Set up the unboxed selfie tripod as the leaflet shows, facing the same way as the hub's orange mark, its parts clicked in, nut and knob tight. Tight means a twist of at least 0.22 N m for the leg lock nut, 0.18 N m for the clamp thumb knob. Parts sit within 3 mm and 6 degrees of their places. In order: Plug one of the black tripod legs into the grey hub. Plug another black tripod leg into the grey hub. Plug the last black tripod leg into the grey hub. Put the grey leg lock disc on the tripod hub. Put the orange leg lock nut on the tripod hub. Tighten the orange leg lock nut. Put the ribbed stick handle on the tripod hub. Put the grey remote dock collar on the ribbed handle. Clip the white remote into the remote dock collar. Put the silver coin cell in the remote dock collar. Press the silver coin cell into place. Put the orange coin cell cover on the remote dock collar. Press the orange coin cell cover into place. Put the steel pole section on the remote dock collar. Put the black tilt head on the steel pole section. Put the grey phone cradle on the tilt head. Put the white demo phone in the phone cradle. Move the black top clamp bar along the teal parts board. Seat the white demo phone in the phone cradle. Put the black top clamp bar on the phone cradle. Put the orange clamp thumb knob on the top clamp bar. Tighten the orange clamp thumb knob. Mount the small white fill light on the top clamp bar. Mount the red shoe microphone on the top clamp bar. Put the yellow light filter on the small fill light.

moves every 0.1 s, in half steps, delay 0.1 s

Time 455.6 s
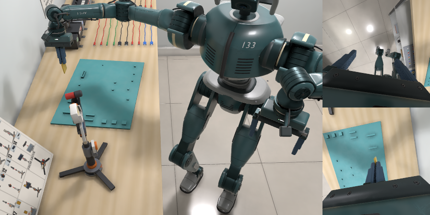C545 R389709516503597475400503502003e456667559 L576673379500600499415501553110e650631389

R495422388498494498500
R501424390498494498500
R505424386500494498500e475434425
R511428386500492498500e482436421
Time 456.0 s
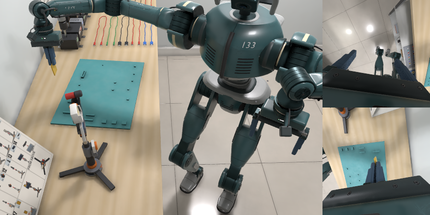C545 R388692493506597475400505497003e448653545 L576673379500600499415501553110e650631389

R517428385500492500500e488436417
R525432387500494498500
R531430385500494498500
R539434388498492498500
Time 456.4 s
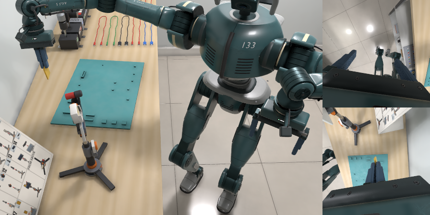C545 R392677468508597476400506492003e445639527 L576673379500600499415501553110e650631389

R545438388498492498500
R553444390500492498500
R561446391500492498500
R569450393500492498500
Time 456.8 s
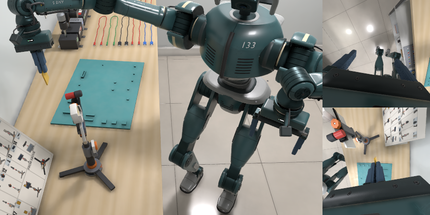C545 R403662441511597477401508486003e448629503 L576673379500600499415501553110e650631389

R575454399498492498500
R585458402498492496500
R588464406500492496500e537476436
R588474414500494498500e535476444
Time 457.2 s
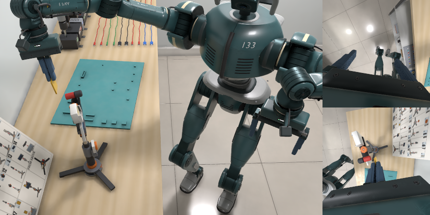C545 R417653423514596477402510481003e453626491 L576673379500600499415501553110e650631389

R584484424498494498500e530484453
R561500445498494498500
R534514463
R511520482
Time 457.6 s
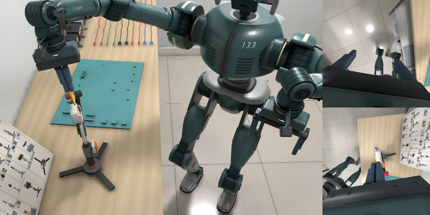C545 R434649407516596478404511476003e459622480 L576673379500600499415500553110e650631389

R500520494
R496512500
hold
hold
